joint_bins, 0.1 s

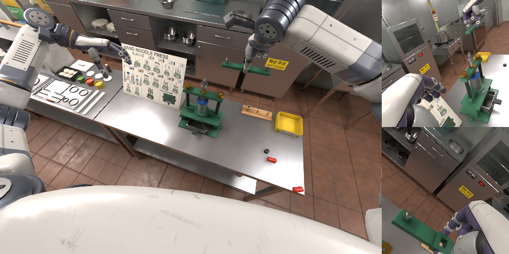R joints 86 33 -74 100 53 -92 70, 614 -115 1172, 0 0 -100, 99 -14 0, 12, tips 15 28 124, 16 65 126, 6 45 63, -10 43 56, -22 42 51. L joints 54 58 -33 67 116 -88 -44, 567 375 1143, -15 -42 -90, -59 76 -26, 90, tips 15 6 124, 20 -99 125, 4 -99 125, -12 -99 121, -28 -99 105. Torso joints 808. Base. Head 9 58. Camera 119 11 1505, 52 8 -85, 16 -99 0

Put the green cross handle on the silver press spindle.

130 116 124 121 127 127 133 0 128 128 128 128 128 128 128 128 128 128 128 128 128 128 128 128 128 128 128 128 128 128 240 128 128 128 128 128 128 128 128 128 128 128 128 128 128 128 128 128 128 128 128 128
